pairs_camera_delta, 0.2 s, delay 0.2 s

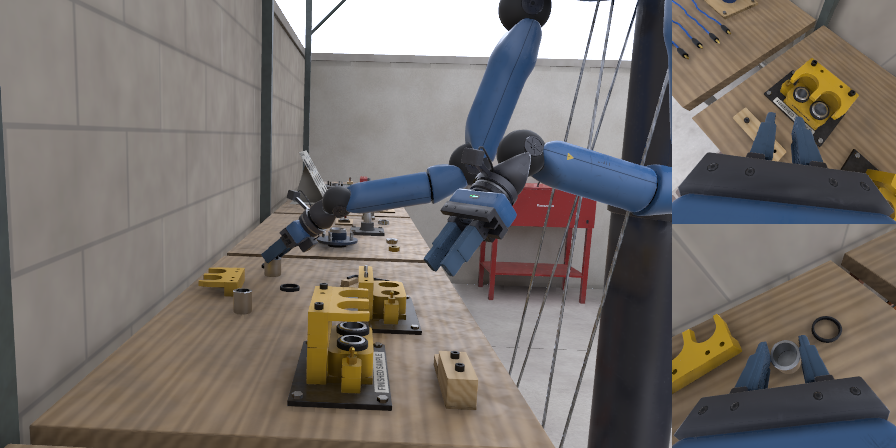R -157 76 1450, -73 57 38, 38 -13 92, 41. L 155 55 846, -61 74 -29, -55 -13 82, 25. Base. Camera 348, 3 -99 -15

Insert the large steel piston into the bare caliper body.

R: position x=+8 y=-34 z=-12 rotation rx=-0.1 ry=+0.0 rz=+0.0 grip=-9 | base forward=+0 left=+0 turn_left=+0.0
